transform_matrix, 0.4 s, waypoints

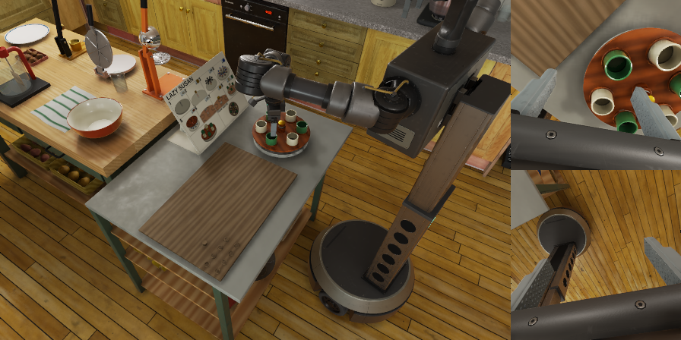R 324 -419 499, 0 0 -100, 0 -100 0, 110. L 496 225 190, 1 0 -100, 72 -69 0, 90. Base. Camera -201 1068 1138, 46 -49 -75, -73 -68 0
right matrix: 1.000 0.000 -0.001 0.324 0.000 -1.000 0.003 -0.419 -0.001 -0.003 -1.000 0.499; gripper: 0.110
left matrix: 0.693 0.721 0.006 0.496 0.721 -0.693 0.000 0.225 0.004 0.005 -1.000 0.190; gripper: 0.090
base: 0.000 0.000 0.000

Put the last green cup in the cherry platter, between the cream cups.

right matrix: 1.000 0.000 0.000 0.323 0.000 -1.000 0.001 -0.417 0.000 -0.001 -1.000 0.500
left matrix: 0.693 0.721 0.000 0.457 0.721 -0.693 -0.001 0.275 -0.001 0.001 -1.000 0.204
